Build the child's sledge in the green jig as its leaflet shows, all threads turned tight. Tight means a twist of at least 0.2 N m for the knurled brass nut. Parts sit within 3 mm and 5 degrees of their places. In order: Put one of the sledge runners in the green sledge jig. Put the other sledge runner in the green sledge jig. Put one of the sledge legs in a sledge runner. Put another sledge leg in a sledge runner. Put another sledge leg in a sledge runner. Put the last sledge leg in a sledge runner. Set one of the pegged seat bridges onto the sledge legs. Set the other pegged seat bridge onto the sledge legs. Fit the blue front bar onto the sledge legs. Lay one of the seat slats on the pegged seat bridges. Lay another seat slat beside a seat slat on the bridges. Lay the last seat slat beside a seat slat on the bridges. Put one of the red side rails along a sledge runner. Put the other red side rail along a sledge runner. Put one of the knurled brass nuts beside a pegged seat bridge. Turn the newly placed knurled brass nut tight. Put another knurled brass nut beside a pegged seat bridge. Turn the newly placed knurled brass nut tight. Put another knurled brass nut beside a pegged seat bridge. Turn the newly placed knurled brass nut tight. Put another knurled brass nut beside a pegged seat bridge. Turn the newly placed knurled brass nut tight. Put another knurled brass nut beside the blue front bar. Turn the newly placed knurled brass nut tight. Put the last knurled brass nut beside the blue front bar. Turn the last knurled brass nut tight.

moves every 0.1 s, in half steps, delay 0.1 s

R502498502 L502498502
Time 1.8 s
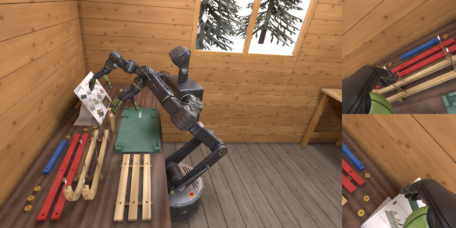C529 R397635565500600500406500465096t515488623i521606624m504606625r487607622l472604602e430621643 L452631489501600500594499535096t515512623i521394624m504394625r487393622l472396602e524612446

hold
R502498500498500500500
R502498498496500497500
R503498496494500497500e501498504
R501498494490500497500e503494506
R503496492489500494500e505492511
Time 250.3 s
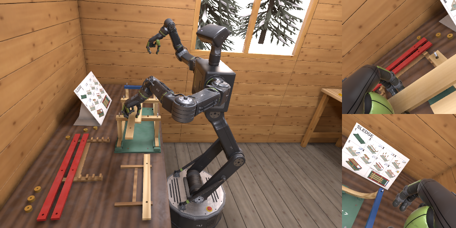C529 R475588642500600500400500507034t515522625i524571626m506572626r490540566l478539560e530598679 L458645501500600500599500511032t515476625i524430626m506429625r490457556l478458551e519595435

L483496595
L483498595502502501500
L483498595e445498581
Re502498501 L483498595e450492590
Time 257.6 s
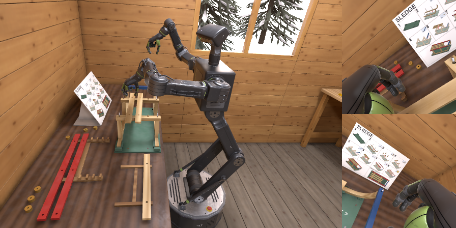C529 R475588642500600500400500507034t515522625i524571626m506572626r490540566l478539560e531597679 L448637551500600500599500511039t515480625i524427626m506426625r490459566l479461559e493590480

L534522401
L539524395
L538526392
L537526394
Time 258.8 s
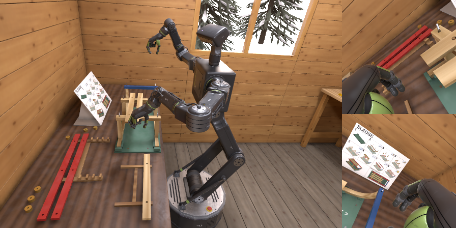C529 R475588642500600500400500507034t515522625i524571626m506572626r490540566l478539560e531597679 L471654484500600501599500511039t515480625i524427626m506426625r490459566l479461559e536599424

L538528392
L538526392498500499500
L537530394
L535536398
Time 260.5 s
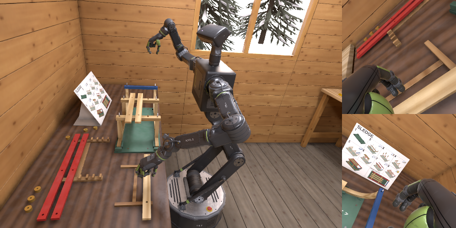C529 R475588642500600500400500507034t515522625i524571626m506572626r490540566l478539560e531597679 L487692439500600500599500511039t515480625i524427626m506426625r490459566l479461559e571603416

hold
L499498502
hold
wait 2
L502514501
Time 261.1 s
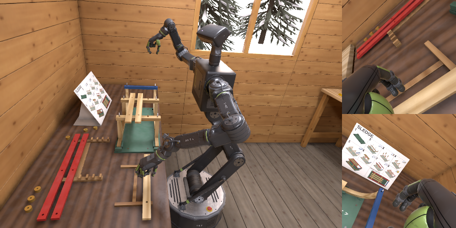C529 R475588642500600500400500507034t515522625i524571626m506572626r490540566l478539560e531597679 L487692439500600500599500511039t515480625i524427626m506426625r490459566l479461559e571603416

L502530501
L502538501
L502536501
L500532500
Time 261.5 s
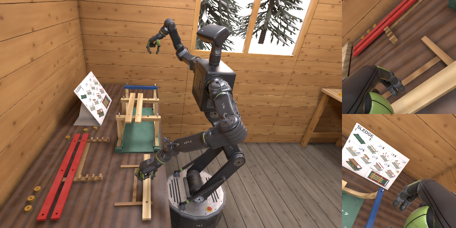C529 R475588642500600500400500507034t515522625i524571626m506572626r490540566l478539560e531597679 L487698439500600500599500511039t515480625i524427626m506426625r490459566l479461559e568605416

L502526501
L502514501
hold
hold
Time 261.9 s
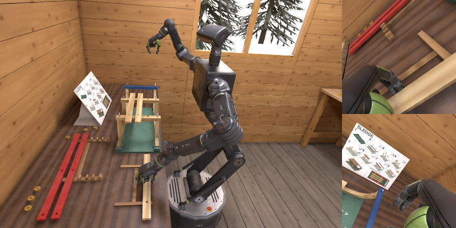C529 R475588642500600500400500507034t515522625i524571626m506572626r490540566l478539560e531597679 L487703439500600500599500511039t515480625i524427626m506426625r490459566l479461559e565607417

Lt500494500i499506500m500505500
hold
Lt500494500i500504500m500505500
Lt500497499i500503499m500501499
Lt500492498i500505499m500503499r500500499l500499499
Lt501488497i499507498m500505498r500500497l501500497
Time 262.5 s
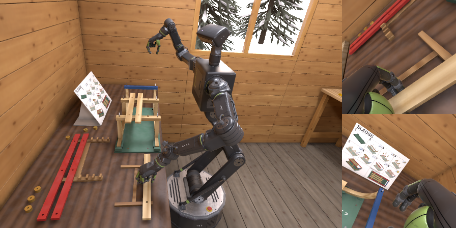C529 R475588642500600500400500507034t515522625i524571626m506572626r490540566l478539560e531597679 L487703439500600500599500511033t515478625i524430626m506429626r490459566l479461559e565607417

Ll501499497
Lr500500497
Lr500500497l501499498
Ll500500498
Lr500500497l500500498
L502494501
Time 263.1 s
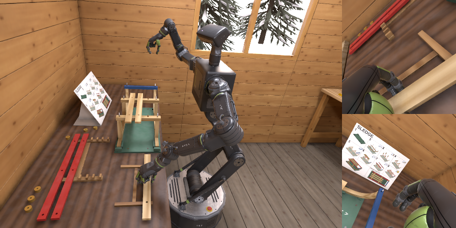C529 R475588642500600500400500507034t515522625i524571626m506572626r490540566l478539560e531597679 L487703439500600500599500511032t515477624i524430626m507430625r490459561l479460555e565607417

L502480501r500499497l500499498
L502462501
L500440500
L503422499500498500500r499499498l500499498
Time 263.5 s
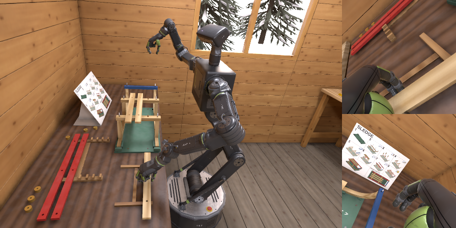C529 R475588641500600500400500507034t515522625i524571626m506572626r490540566l478539560e531597679 L487700439500600500599500511032t515477624i524430626m507430625r490459558l479459553e567606417

L502408501
L504402502
L502400501
L501400503
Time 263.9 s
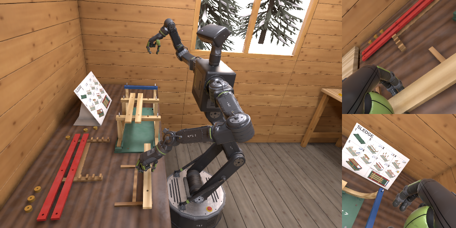C529 R475588642500600500400500507034t515522625i524571626m506572626r490540566l478539560e531597679 L487682439500600500599500512032t515476624i524430626m507430625r490458556l478458551e576601416

L500402511
L499404523
L499410539
L496418555
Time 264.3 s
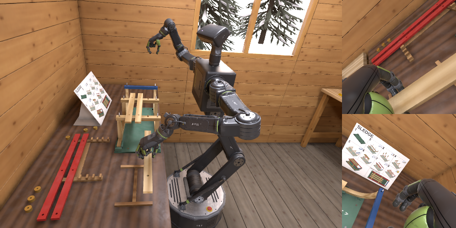C529 R475588641500600500400500507034t515522625i524571626m506572626r490540566l478539560e531597679 L486661441500600500599500512032t515476624i524430626m507430625r490458556l478458551e581599417

L493436571
L492450584
L491468592
L492480595
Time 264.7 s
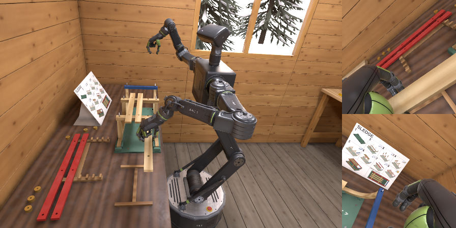C529 R475588642500600500400500507034t515522625i524571626m506572626r490540566l478539560e531597679 L485647456500600500599500511032t515476624i524430626m507430625r490458556l478458551e574599416

L491490596
L490496598
L492498599502502501500
Re501500498 L494498600e394464533
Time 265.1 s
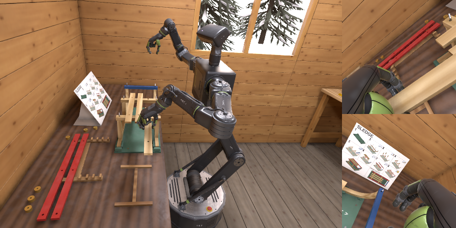C529 R475588642500600500400500507034t515522625i524571626m506572626r490540566l478539560e531597679 L483645476500600500599500511032t515476624i524430626m507430625r490458556l478458551e554601418

L493498597e392456543
Re502502501 L491494596e389476556
L494500600e391492566
Re504496502 L494496600e395492577
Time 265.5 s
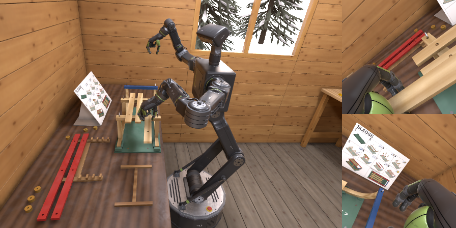C529 R475589642500600500400500507034t515522625i524571626m506572626r490540566l478539560e530598679 L481645497500600500599500511032t515476624i524430626m507430625r490458556l478458551e531596427

L495498598e403496582
L493496597e413492591
L494498595
L494498595
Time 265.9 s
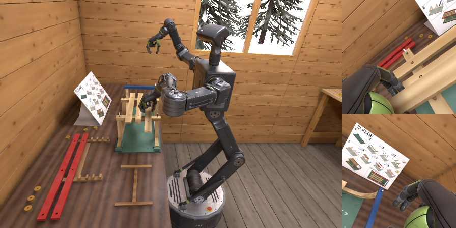C529 R475588642500600500400500507034t515522625i524571626m506572626r490540566l478539560e531597679 L479644519500600500599500511032t515476624i524430626m507430625r490458556l478458551e510594444

L494498595
L494498595
L495498593e462496599
L495500592e470496596
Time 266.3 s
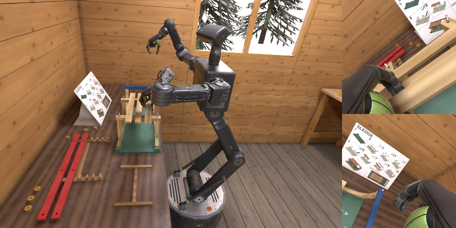C529 R475588642500600500400500507034t515522625i524571626m506572626r490540566l478539560e531597679 L476645539500600499599500511032t515476624i524430626m507430625r490458556l478458551e497594465

L496502581502502501500e479504585
Re500500500 L497504568e486506568
L498514540e493508543
L501520518
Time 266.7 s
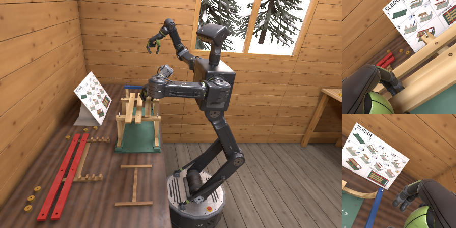C529 R475588642499600500400499507034t515522625i524571626m506572626r490540566l478539560e531597679 L475646558500600500599500510032t515476624i524430626m507430625r490458556l478458551e492594483

L501516503
L503514499
L501512498
L503510499
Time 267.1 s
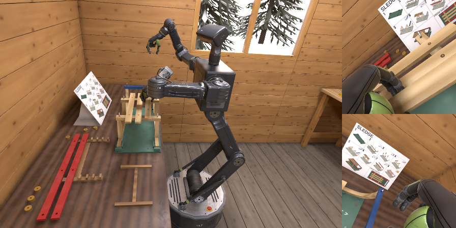C529 R475588642500600500400500507034t515522625i524571626m506572626r490540566l478539560e530597679 L474650560500600500599500510032t515476624i524430626m507430625r490458556l478458551e491596486

L503508499
L503508499
hold
hold
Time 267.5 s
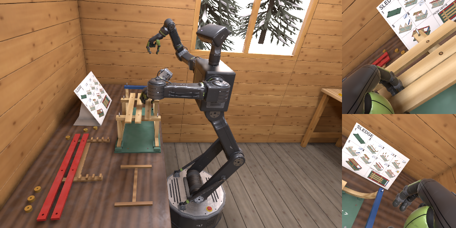C529 R475588642500600500400500507034t515522625i524571626m506572626r490540566l478539560e531597679 L474652560500600500600500510032t515476624i524430626m507430625r490458556l478458551e491598486

hold
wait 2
L504498495
hold
hold
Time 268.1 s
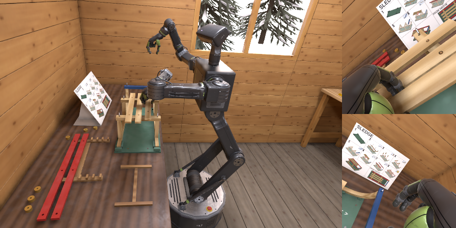C529 R475588642500600500400500507034t515522625i524571626m506572626r490540566l478539560e530597679 L475653560500600500600500510032t515476624i524430626m507430625r490458556l478458551e491598486

hold
L502502496498498499500
L502508496496498498500
L502512496
L502510496498498499500
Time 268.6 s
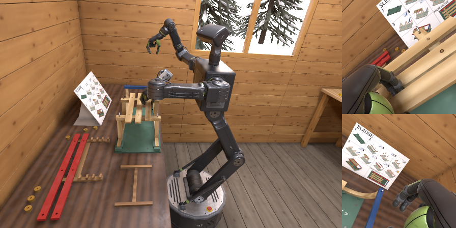C529 R475588642500600500400500507034t515522625i524571626m506572626r490540566l478539560e530597679 L475654560500600499599500511032t515476624i524430626m507430625r490458556l478458551e491599486

hold
L503500499
L503502499
L503504499
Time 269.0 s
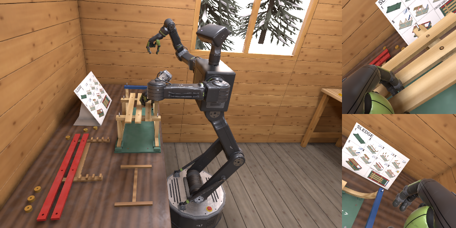C529 R475588642500600500400500507034t515522625i524571626m506572626r490540566l478539560e530597679 L474656559501600498599500512032t515476624i524430626m507430625r490458556l478458551e491600487

L503506499
L503506499t502488498r500499500
hold
hold
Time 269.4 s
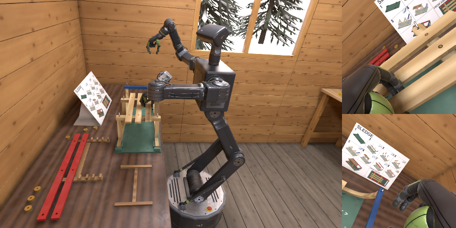C529 R475588642500600500400500507034t515522625i524571626m506572626r490540566l478539560e530597679 L475657560501600498599500512032t515476625i524430626m507430625r490458556l478458551e491601487

hold
L502506496502502501500
L502512496
L502510496502500501500
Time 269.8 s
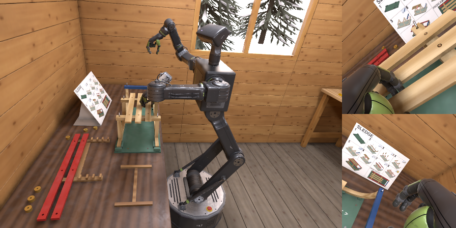C529 R475588642500600500400500507034t515522625i524571626m506572626r490540566l478539560e530597679 L474658560500600499599500511031t515477625i524430625m507430625r490457556l478458551e491601487

Lt501491498i499505499m499503499
Lt501497500i500502500m500501500
Lt500501500i500499500m500499500
Lt500503500i500497500m500496500
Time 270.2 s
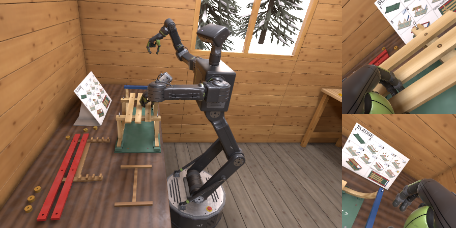C529 R475588642500600500400500507034t515522625i524571626m506572626r490540566l478539560e530597679 L474658560499600499599501511033t515478625i524430626m506430625r490457556l478458551e491602486

Li500496500
Li500497500
Lm500496501
Lm500496502
Lm500495502
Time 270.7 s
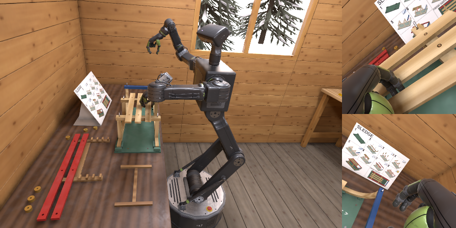C529 R475588642500600500400500507034t515522625i524571626m506572626r490540566l478539560e530597679 L474658560499600499599501511037t515480625i524426626m506429624r490457556l478458551e491602486

hold
Lm501494501
L502504496
L502490496
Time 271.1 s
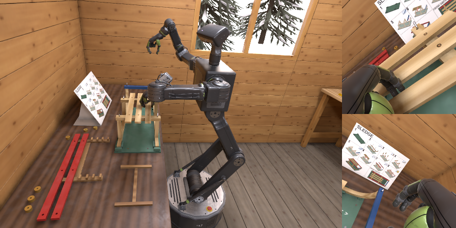C529 R475588642500600500400500507034t515522625i524571626m506572626r490540566l478539560e530597679 L475658560499600499599501511038t515480625i524426626m506428624r490457556l478458551e491602486

L502470496m500494502
L502450496e501470494
L503436497t500501500m499503500r500500503l500501501e501458498
L505426498502500501500r500501504l501502505
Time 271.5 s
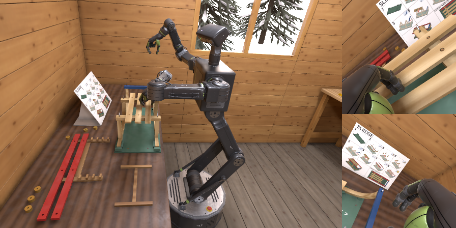C529 R474589642500600500400500507034t515522625i524571626m506572626r490540566l478539560e530597679 L474653559500600499599500511041t515480625i524426626m507422626r490457556l478458551e491599486

L503424497t500500499m500504499r500504505l500501504
L502438496t500499500i500501500r500502505l500501503
L501456498r500499504l501502503e504462502
L503476499r500499503l501502503e504468502
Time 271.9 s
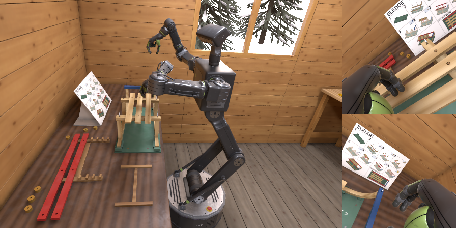C529 R475588642499600500400500507034t515522625i524571626m506572626r490540566l478539560e530597679 L474638559500600500599500511039t515480624i524426626m506426625r490460562l478460555e492591485

Lr500500502
hold
Lr500501501l500499501
Lr500500501 B500500499
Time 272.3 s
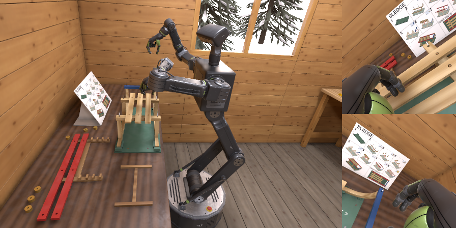C529 R475588642500600500400500507034t515522625i524571626m506572626r490540566l478539560e530597679 L475636559500600500599500511038t515480625i524427626m507426625r490459565l479462558e493586485

Lr500500501 B501504492
Ll500499501 B503512478
B506521461
B508528447
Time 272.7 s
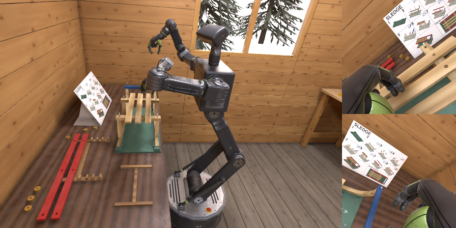C529 R478589644500600499401500511034t515522625i524571626m506572626r490540566l478539560e533597678 L474636561500600499600500507038t515480625i524427626m507426625r490460566l478461559e490586485

B509533438
L501498496 B510537432
B511538429
B511536431
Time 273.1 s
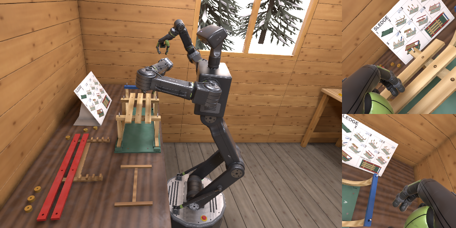C529 R494588644499600500404499530034t515522625i524571626m506572626r490540566l478539560e553597669 L475636564500600500599500488038t515480625i524427626m507426625r490460566l478461559e477587487

B510532437
B508527447
B506521460
B504513476
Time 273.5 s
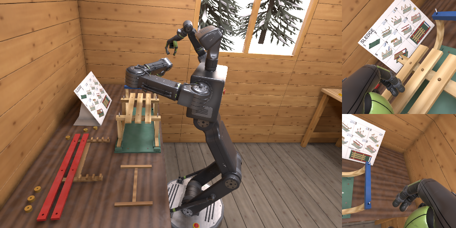C529 R509588644500600500411500546034t515522625i524571626m506572626r490540566l478539560e573597657 L476636568500600500596500471038t515480625i524427626m507426625r490460566l478461559e464586493

hold
hold
hold
hold
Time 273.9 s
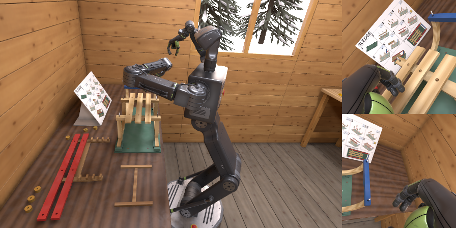C529 R511588644499600500413500548034t515522625i524571626m506572626r490540566l478539560e577597653 L476636569500600500595500468038t515480625i524427626m507426625r490460566l478461559e461586494

hold
hold
hold
hold
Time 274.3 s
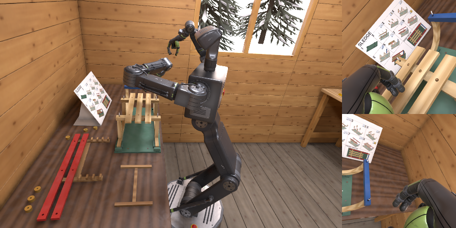C529 R511588643500600500412500548034t515522625i524571626m506572626r490540566l478539560e577597654 L476636569500600500595500468038t515480625i524427626m507426625r490460566l478461559e461586494

hold
hold
L488502482500498500500t500499500i500501500m500501500
L471506463500496500500
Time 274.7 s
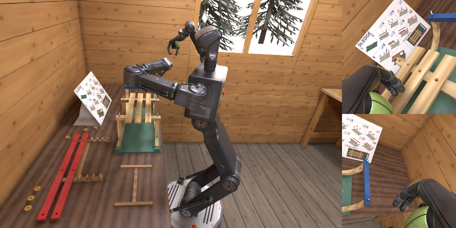C529 R511588644499600500413500548034t515522625i524571626m506572626r490540566l478539560e577597654 L476636569500600500595500468038t515480625i524427626m507426625r490460566l478461559e461586494

L454512443500494500500
L442516432500492500500m500501500
L432518420500490500500
L430520414500490500500e491514400
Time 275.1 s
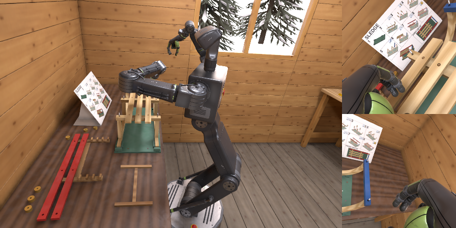C529 R511588643500600500412500548034t515522625i524571626m506572626r490540566l478539560e577597654 L465639556500600500596500473036t515479625i524428626m507427625r490460566l478461559e458589482

L428520414500490502500e499508402
L425520412500490502500
L425520412500490500500
L425522412500490500500
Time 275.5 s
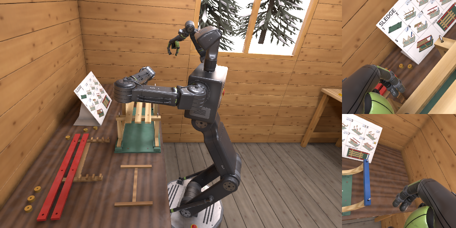C529 R511588644500600500413500548034t515522625i524571626m506572626r490540566l478539560e577597654 L449644538500600500598500480036t515479625i524428626m507428625r490460566l478461559e457592460

L423522412500490500500e522516417
L425520412500488500500e526508419
L427520412500488502500e528508427
L427520412500490502500
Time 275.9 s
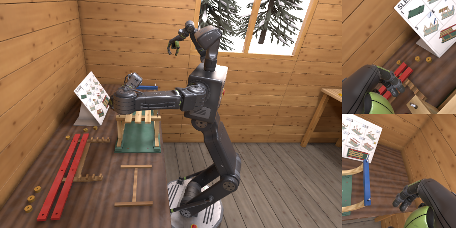C529 R511588643500600500412500548034t515522625i524571626m506572626r490540566l478539560e577597653 L433649520500600500599500488036t515479625i524428626m507428625r490460566l478461559e462595441

L426518414500490500500
L425520412500490500500
L425522412500490502500
L425520412500490502500e521508465
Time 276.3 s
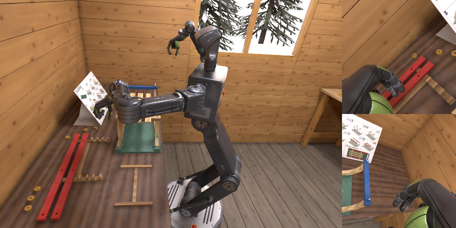C529 R511588643499600500413500548034t515522625i524571626m506572626r490540566l478539560e577597654 L417654501501600500600499495036t515479625i524428626m507428625r490460566l478461559e468598429

L426520414500488500500e517502474
L428520414500488500500e512504484
L428522414500490502500e508508490
L428522414500490502500
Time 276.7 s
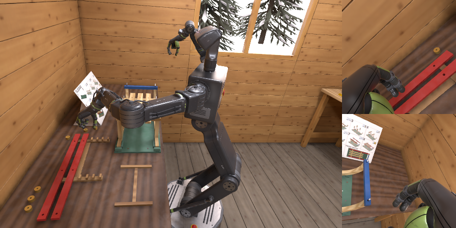C529 R511588643500600500412500548034t515522625i524571626m506572626r490540566l478539560e577597654 L401658483501600500600499503036t515479625i524428626m507428625r490460566l478461559e472600423

L428524414500490502500
L430530418500490502500
L436540424500490502500
L444548434500492500500
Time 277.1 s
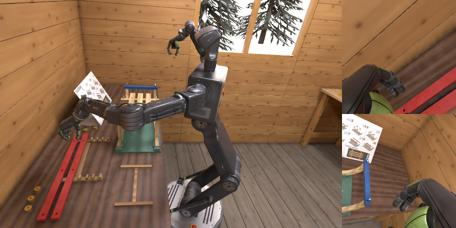C529 R511588643500600500413500548034t515522625i524571626m506572626r490540566l478539560e577597654 L385665465500600500599500511036t515479625i524428626m507428625r490460566l478461559e472602423

L459560451500494500500
L471572469500496502500e483530530
L486580484e485532530
L496580496
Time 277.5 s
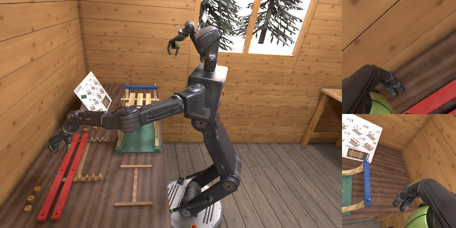C529 R511588643500600500413500548034t515522625i524571626m506572626r490540566l478539560e577597654 L376679455501600500599499514036t515479625i524428626m507428625r490460566l478461559e469608429

L502566502
L504546502
L502520500
hold
